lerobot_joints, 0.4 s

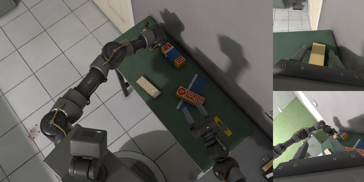R joints 69 51 -104 121 28 5 -88, 500 -73 198, 37 91 17, 85 -25 -47, 72. L joints 85 13 -108 37 -69 -32 -7, 755 390 19, 38 60 -71, 84 -54 0, 72. Torso joints 613. Base. Camera 123 -219 1400, 22 29 -93, 65 -76 -9
{"right_j1.pos": 68.8, "right_j2.pos": 51.1, "right_j3.pos": -103.7, "right_j4.pos": 121.3, "right_j5.pos": 28.5, "right_j6.pos": 5.4, "right_j7.pos": -88.1, "right_grip.pos": 66, "left_j1.pos": 85.2, "left_j2.pos": 12.9, "left_j3.pos": -108.4, "left_j4.pos": 37.3, "left_j5.pos": -69.3, "left_j6.pos": -32.5, "left_j7.pos": -6.5, "left_grip.pos": 66, "t1.pos": 612.9, "forward.pos": 0.0, "left.pos": 0.0, "turn_left.pos": 0.0}

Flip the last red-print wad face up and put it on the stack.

{"right_j1.pos": 68.8, "right_j2.pos": 51.1, "right_j3.pos": -103.7, "right_j4.pos": 121.3, "right_j5.pos": 28.5, "right_j6.pos": 5.4, "right_j7.pos": -88.1, "right_grip.pos": 66, "left_j1.pos": 85.0, "left_j2.pos": 12.4, "left_j3.pos": -108.4, "left_j4.pos": 36.1, "left_j5.pos": -69.2, "left_j6.pos": -32.3, "left_j7.pos": -6.8, "left_grip.pos": 37, "t1.pos": 612.9, "forward.pos": 0.1, "left.pos": 0.0, "turn_left.pos": 0.0}
